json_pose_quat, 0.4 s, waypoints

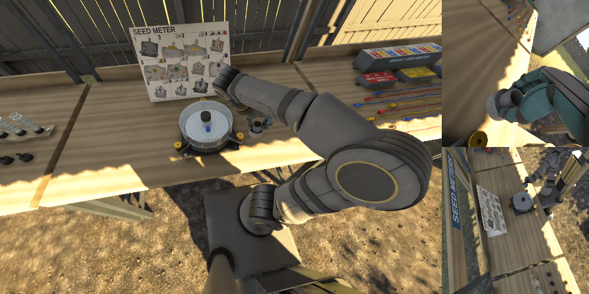R 323 -41 109, 0 -3 -100, -16 -99 3, 27, tips 13 19 105, 20 58 105, 5 58 105. Base. Head -10 58. Camera 7 146 520, 52 -9 -85, -17 -98 0
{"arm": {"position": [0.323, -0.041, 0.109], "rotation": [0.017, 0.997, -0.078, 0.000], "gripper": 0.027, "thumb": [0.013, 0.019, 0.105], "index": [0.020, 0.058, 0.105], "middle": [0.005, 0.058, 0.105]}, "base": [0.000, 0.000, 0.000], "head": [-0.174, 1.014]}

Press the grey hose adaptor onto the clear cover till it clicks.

{"arm": {"position": [0.384, 0.082, 0.172], "rotation": [0.018, 0.987, 0.160, 0.004], "gripper": 0.012, "thumb": [0.014, 0.041, 0.098], "index": [0.019, 0.049, 0.103], "middle": [0.005, 0.049, 0.102]}}
